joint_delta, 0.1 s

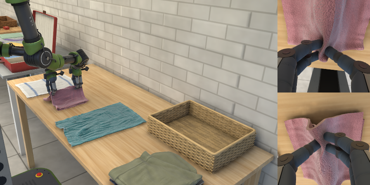R joints -27 6 76 43 -65 104, 447 48 85, 0 7 -100, -1 -100 -7, 3, tips 0 -12 144, 12 8 146, -12 9 146. L joints -30 -21 103 34 -67 109, 284 49 84, 0 7 -100, -1 -100 -7, 3, tips 0 10 144, 12 -9 146, -12 -10 146. Torso joints 820. Base. Camera -275 -1472 777, 58 71 -41, 78 -63 2

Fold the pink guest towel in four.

R492498526518497515497t500524486i500480490m500480490 L514487543470458515497t500476486i500520491m500518492 B500500500
